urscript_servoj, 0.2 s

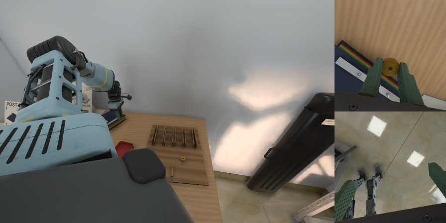R joints 0 131 32 99 125 -83 28, 471 -372 308, 0 0 -100, 0 -100 0, 110. L joints 18 121 -55 76 -29 51 92, 242 759 102, -1 0 -100, -58 -81 1, 23. Torso joints 409. Base. Head 56 33. Camera 162 74 536, 47 70 -54, 83 -56 0
servoj([-0.0002, 2.2831, 0.5520, 1.7350, 2.1870, -1.4516, 0.4840]) # right
rq_move(0) # right
servoj([0.3129, 2.1110, -0.9632, 1.3346, -0.4999, 0.8855, 1.6078]) # left
rq_move(201) # left
set_torso([0.409])
set_base([0.000, 0.000, 0.0000])
set_head([0.9767, 0.5715])

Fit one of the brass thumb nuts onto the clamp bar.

servoj([-0.0007, 2.2842, 0.5523, 1.7348, 2.1872, -1.4516, 0.4844]) # right
servoj([0.2600, 2.0694, -0.9441, 1.2055, -0.4570, 0.9466, 1.6944]) # left
rq_move(255) # left
set_base([0.000, 0.000, 0.0001])
